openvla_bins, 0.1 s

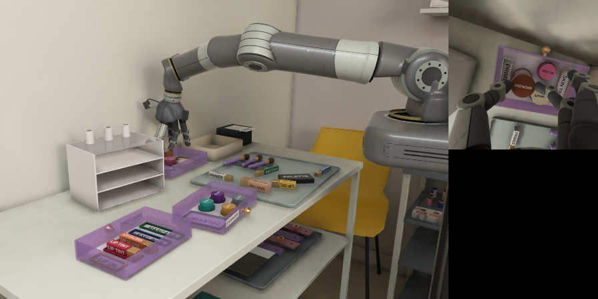R -202 -4 1440, -16 93 34, 37 -27 89, 44, tips 0 -35 176, 30 95 176, 0 32 178, -30 108 170. Base. Camera 460, 1 -96 -26

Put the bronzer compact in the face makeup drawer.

128 134 129 127 130 124 50 128 128 128 128 128 128 128 128 128 128 128 128 128 128 128
